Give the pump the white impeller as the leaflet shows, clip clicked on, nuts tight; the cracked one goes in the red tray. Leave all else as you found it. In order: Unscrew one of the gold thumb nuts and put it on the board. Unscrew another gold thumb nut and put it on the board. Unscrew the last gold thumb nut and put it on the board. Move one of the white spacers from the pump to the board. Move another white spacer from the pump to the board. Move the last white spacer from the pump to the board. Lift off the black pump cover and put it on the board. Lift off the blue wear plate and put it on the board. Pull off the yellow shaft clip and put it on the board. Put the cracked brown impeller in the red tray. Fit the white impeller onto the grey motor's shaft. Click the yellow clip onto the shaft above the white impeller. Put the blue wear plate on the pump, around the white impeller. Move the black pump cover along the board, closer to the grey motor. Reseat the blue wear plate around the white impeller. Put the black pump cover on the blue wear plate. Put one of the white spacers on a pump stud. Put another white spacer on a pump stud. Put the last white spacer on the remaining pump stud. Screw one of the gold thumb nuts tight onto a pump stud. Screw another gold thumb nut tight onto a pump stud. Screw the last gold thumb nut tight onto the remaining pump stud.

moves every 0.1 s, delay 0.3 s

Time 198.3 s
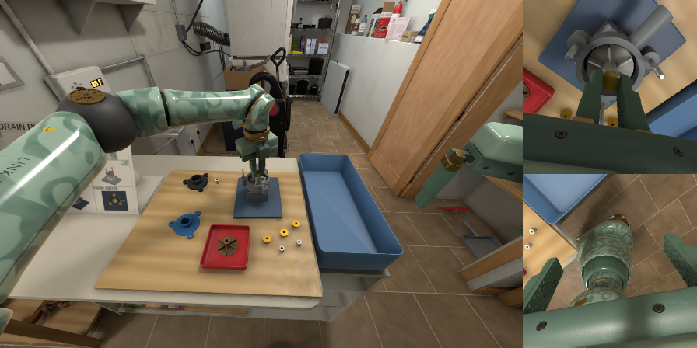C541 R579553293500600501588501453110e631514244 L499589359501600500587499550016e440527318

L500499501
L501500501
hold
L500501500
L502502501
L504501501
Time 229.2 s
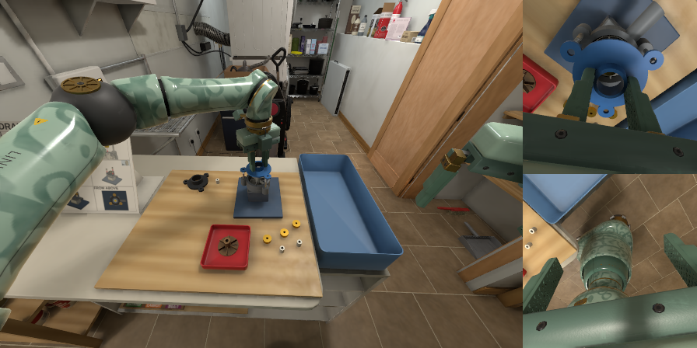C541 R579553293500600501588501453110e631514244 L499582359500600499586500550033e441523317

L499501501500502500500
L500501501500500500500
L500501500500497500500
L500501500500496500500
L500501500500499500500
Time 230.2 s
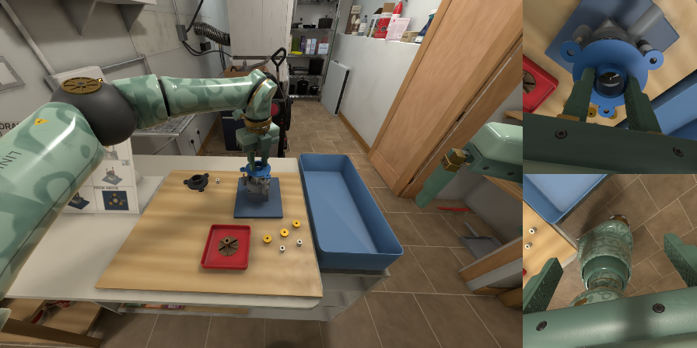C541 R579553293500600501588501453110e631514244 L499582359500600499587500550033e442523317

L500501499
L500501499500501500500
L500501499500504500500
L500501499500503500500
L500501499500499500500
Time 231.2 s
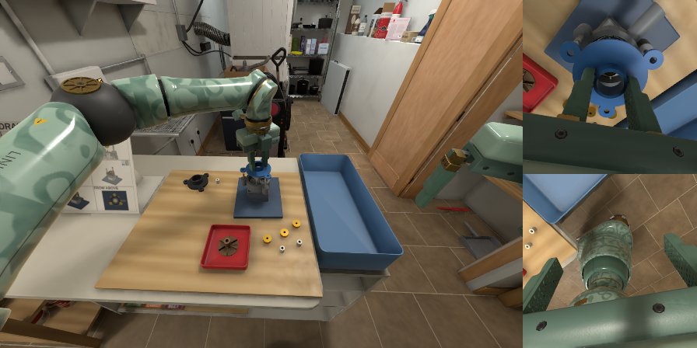C541 R579553293500600501588501453110e631514244 L499582359500600499586500552032e441523317

L499501501500499500500
L500501501500496500500
L500501501
L500501501500500501500
L500501501500503501500
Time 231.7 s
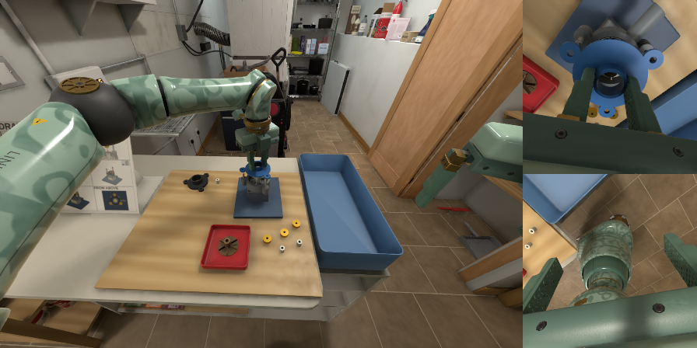C541 R579553293500600501588501453110e631514244 L499582359500600499586500551032e441523317

L501501500500503500500
L501501500500501500500
L501501500500498500500
L502501499500497500500
L501501498
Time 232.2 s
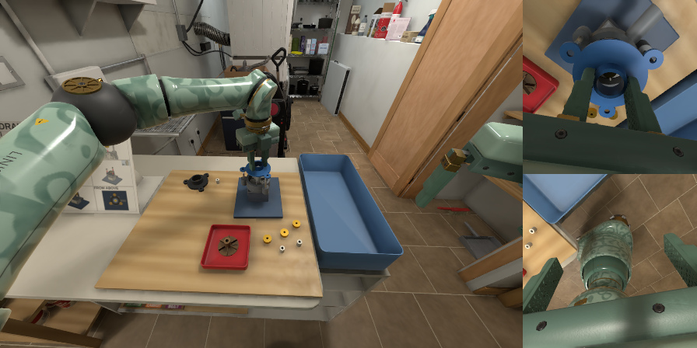C541 R579553293500600501588501453110e631514244 L499582359500600499587501549032e442523317

L500501498500502500500
L500501498500504500500
L499501498500502500500
L498501499500498500500
L498501499500496500500
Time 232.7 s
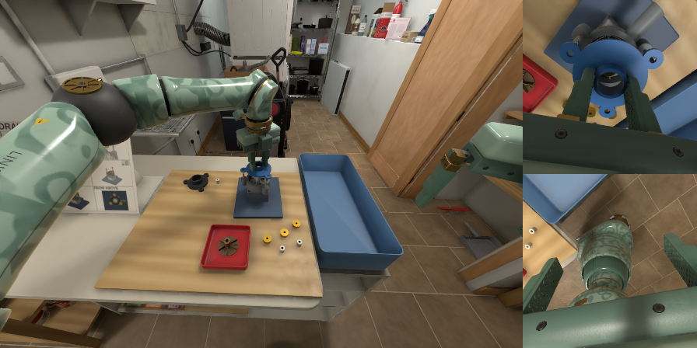C541 R579553293500600500588501453110e631514244 L500582359500600499587501550032e442523317

L498501500500498500500
L499501500500502500500
L498501501500504500500
hold
L499501501500499500500
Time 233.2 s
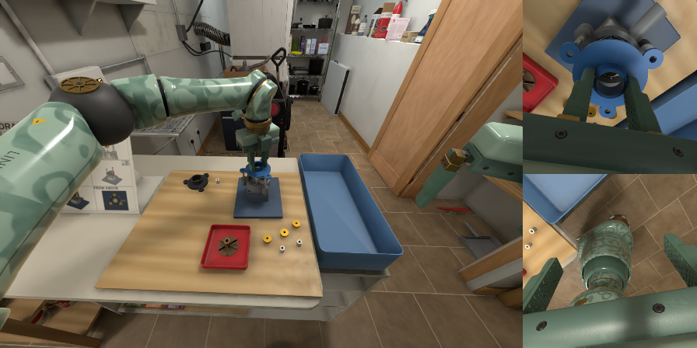C541 R579553293500600501588501453110e631514244 L499582359500600499586500551032e441523317

L499501502500496500500
hold
L500501501500500500500
L501501501500503500500
L502501501500503500500
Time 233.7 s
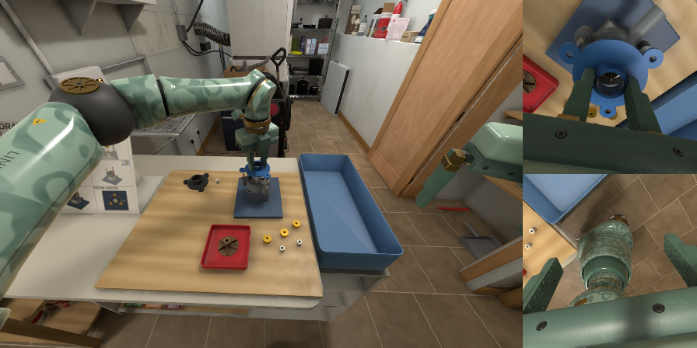C541 R579553293500600501588501453110e631514244 L499582359500600499586500552032e441523317

L501501500500500500500
L501501500500497500500
L502501500
hold
L501501499500503500500
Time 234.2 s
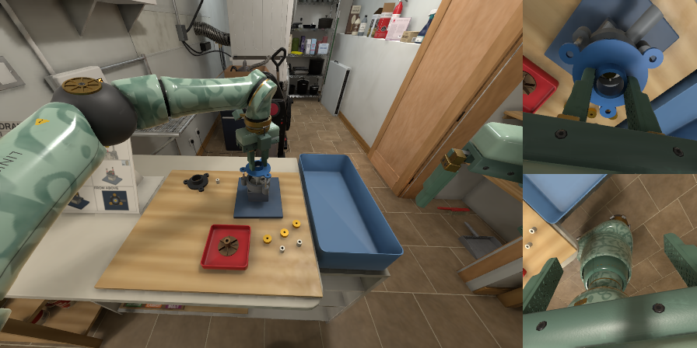C541 R579553293500600501588501453110e631514244 L499582360500600499586500551032e442523317

L501501498500504500500
L500501498500501500500
L500501499500497500500
L500501499500496500500
L500501498500499500500
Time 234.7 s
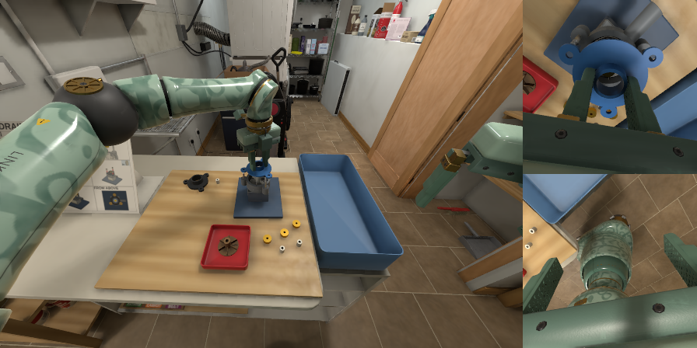C541 R579553293500600500588501453110e631514244 L500582359500600499587501549032e442523317

L499501499500502500500
L498501500500503500500
hold
L499501500500500500500
hold
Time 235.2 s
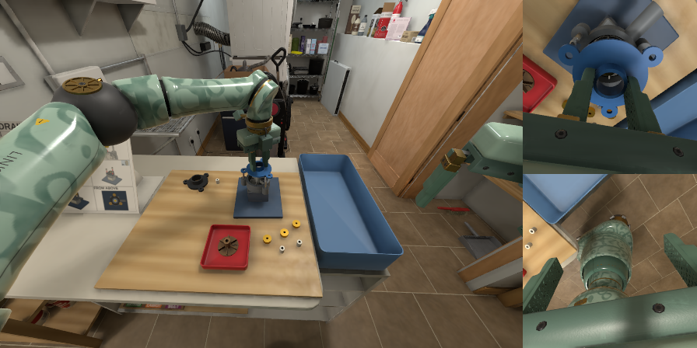C541 R579553293500600500588501453110e631514244 L500582359500600500587500550032e442523317

L499501500500499500500
L498501499500500500500
L498501498500500500500
L498501497500498500500
L497501497499497500500
L498501498499498500500
L499501500499498501500
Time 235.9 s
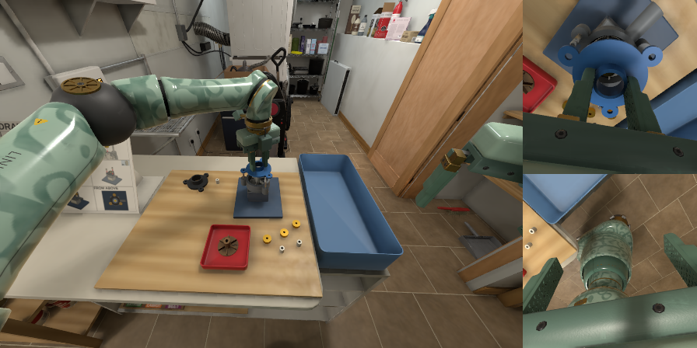C541 R579553293500600500588501453110e631514244 L499582359500600500586500551032e441523317

hold
L499502500500498501500
hold
L499502500
L499502500499500500500
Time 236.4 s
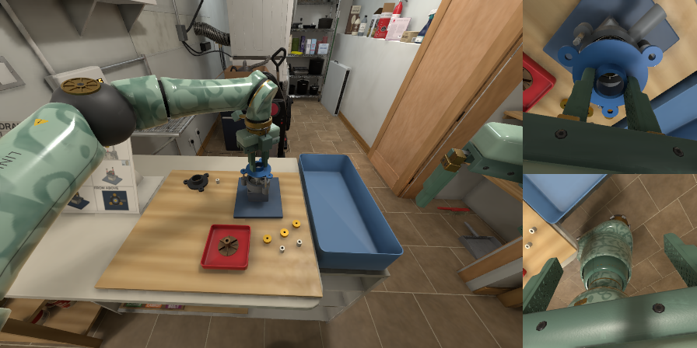C541 R579553293500600501588501453110e631514244 L499582359500600500584500554032e441523317

hold
L500498500500501500500
L499493500499502501500
L499487500
L500482499
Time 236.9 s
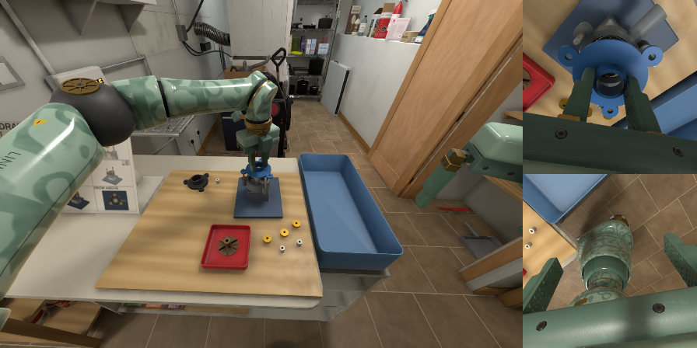C541 R579553293500600501588501453110e631514244 L500583359500600500584500555032e441523317

L501482499
L501487499
L501492499
L501496499
hold
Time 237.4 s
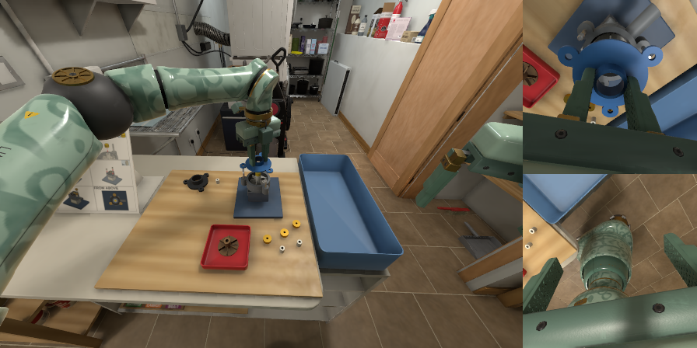C541 R579553293500600501588501453110e631514244 L500576359500600499585501553032e442520316

L500499499
hold
L500500499
L499502500
L498504500500499500500
L498505501
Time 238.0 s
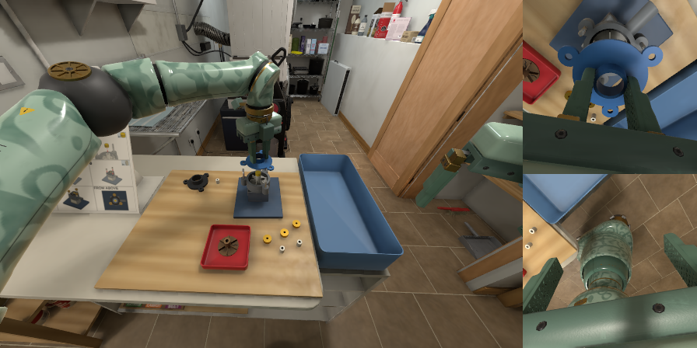C541 R579553293500600500588501453110e631514244 L500574358500600499585501553032e443518316

L498505501500499500500
L499505500
L499505500
L500506500500499500500
L499506500
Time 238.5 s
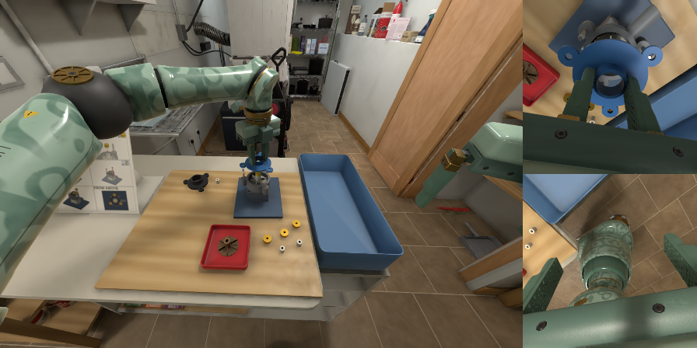C541 R579553293500600500588501453110e631514244 L499577359499600499584501554032e442520316

L500505499
L500505499
L500505499
L500505500
L500505500
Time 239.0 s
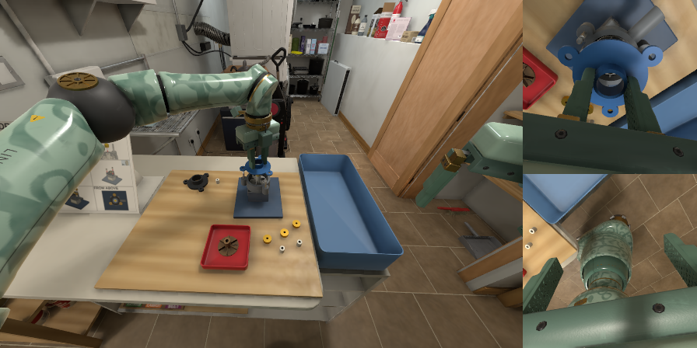C541 R579553293500600500588501453110e631514244 L499580359499600499583501555032e442522316

L500505499
L499505499
L499505499
L500505499
L500505499
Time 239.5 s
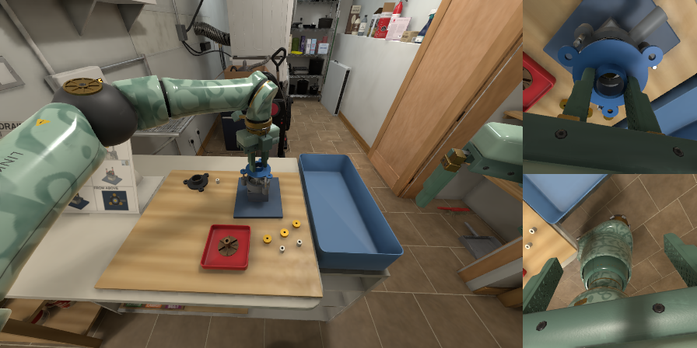C541 R579553293500600500588501453110e631514244 L499583359499600499583501555032e442523317

L500505499
L500506500
L500506500
L500505499
L500505499
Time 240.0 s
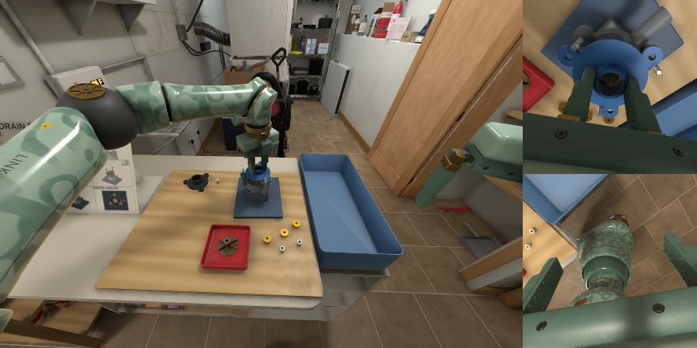C541 R579553293500600500588501453110e631514244 L499587359499600499583501555032e441525317

L500505499
L500505500
L500505500
L500505499
L500505499
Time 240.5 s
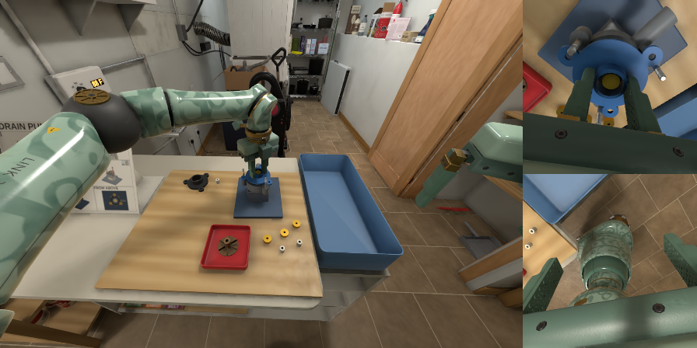C541 R579553293500600500588501453110e631514244 L499589359499600499583501555032e441527317

L500505499
L500504500
hold
hold
L500500500
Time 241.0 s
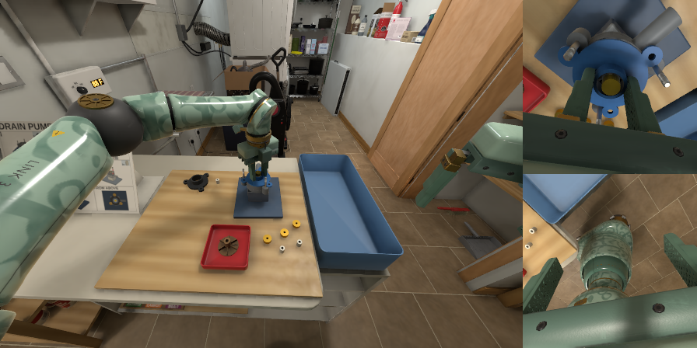C541 R579553293500600501588501453110e631514244 L499592359500600499583501555032e441529318

hold
hold
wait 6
L500500500500500500513
hold
hold
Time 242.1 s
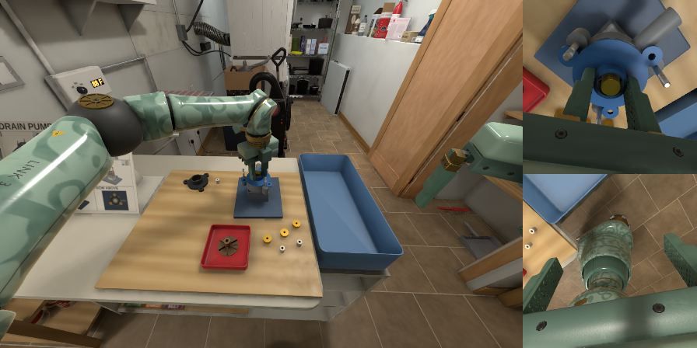C541 R579553293500600501588501453110e631514244 L499592359500600499583501555032e441529318

L500499499
L500496499
L499490499
L499481500
L499471500
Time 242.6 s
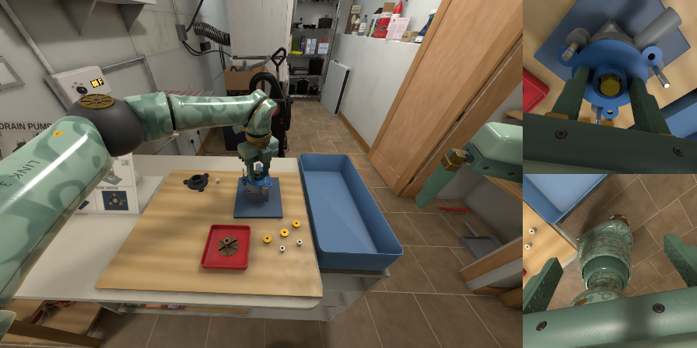C541 R579553293500600500588501453110e631514244 L499592359499600499583501555045e442528318

L493467502500500500509
L473475507
L452486514
L441494517500501500500
L439498518
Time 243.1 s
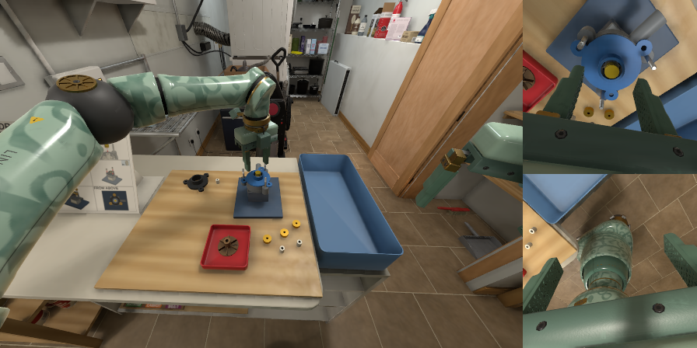C541 R579553293499600501588501453110e630514244 L494579360499600499583501555054e438521316

L440499517
L440500517
L439503517
L441509517500501501500
L448523515
